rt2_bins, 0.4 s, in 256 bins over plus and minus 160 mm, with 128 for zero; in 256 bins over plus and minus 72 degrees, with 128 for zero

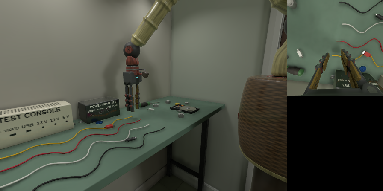R 599 331 889, 0 -1 -100, -20 98 -1, 44. Camera 52 771 1083, 72 -67 -19, -68 -73 -2

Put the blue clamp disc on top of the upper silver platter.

0 160 197 128 129 128 129 171
